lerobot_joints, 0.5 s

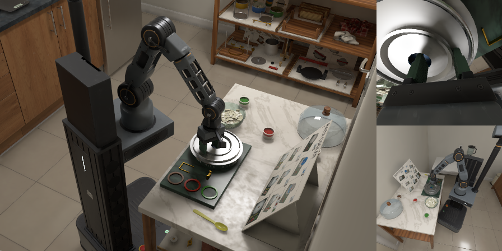R joints 72 16 127 -4 39 -149, 160 -337 69, -4 0 -100, -98 18 4, 51. Torso joints 505. Base. Camera -742 -1157 1222, 52 55 -65, 74 -68 2
{"j1.pos": 72.2, "j2.pos": 15.5, "j3.pos": 126.6, "j4.pos": -3.8, "j5.pos": 38.8, "j6.pos": -148.9, "grip.pos": 54, "t1.pos": 504.6, "forward.pos": 0.0, "left.pos": 0.0, "turn_left.pos": 0.0}

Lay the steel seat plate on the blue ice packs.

{"j1.pos": 72.1, "j2.pos": 16.1, "j3.pos": 126.7, "j4.pos": -3.7, "j5.pos": 38.1, "j6.pos": -148.9, "grip.pos": 66, "t1.pos": 504.7, "forward.pos": 0.0, "left.pos": 0.0, "turn_left.pos": 0.0}
